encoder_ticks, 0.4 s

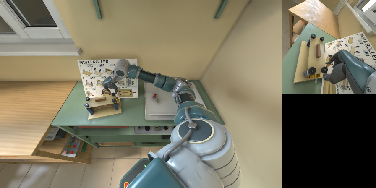R joints 47 51 -44 107 62 -71 9, 556 -163 145, -1 -2 -100, 84 55 -2, 21, tips 15 22 125, 14 73 124, 6 44 74, -10 41 66, -22 39 60. Torso joints 723. Base. Head -39 50. Camera 113 -53 620, 50 -40 -77, -63 -78 0
2583,2626,1552,3265,2749,1239,2148,21,15,22,125,14,73,124,6,44,74,-10,41,66,-22,39,60,723,0,0,2048,1605,2618

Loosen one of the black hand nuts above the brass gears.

2573,2620,1550,3297,2661,1212,2282,22,15,22,125,13,73,124,6,44,74,-10,41,67,-21,39,60,723,0,0,2048,1605,2618
